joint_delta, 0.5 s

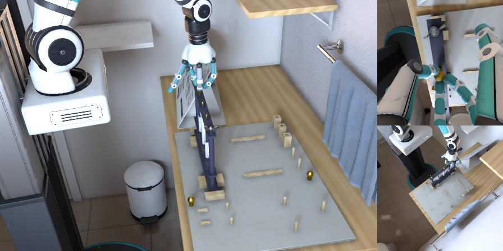R joints -21 22 124 1 34 85, 456 154 1013, -1 1 -100, 41 -91 -1, 18, tips 0 -16 145, 89 -29 145, 10 13 145, -11 14 146, -95 -31 143. Torso joints 801. Camera 199 -989 1635, 15 82 -55, 97 -22 -6

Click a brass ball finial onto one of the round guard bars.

R500492502500506500515t500492500i516495490m504506500r497505499l488496491
